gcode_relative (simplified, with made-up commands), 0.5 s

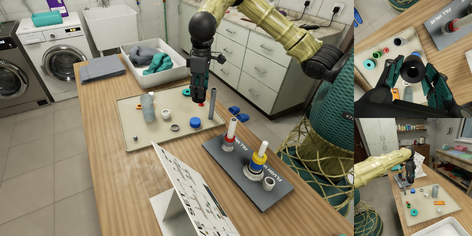R 660 -416 189, 0 0 -100, 85 52 -1, 54. Camera 1102 39 612, -43 -60 -67, -79 61 -3

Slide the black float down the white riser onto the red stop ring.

G91 G1 X14.1 Y103.2 Z42.3 A-0.1 B-0.2 C-2.4 S44.0
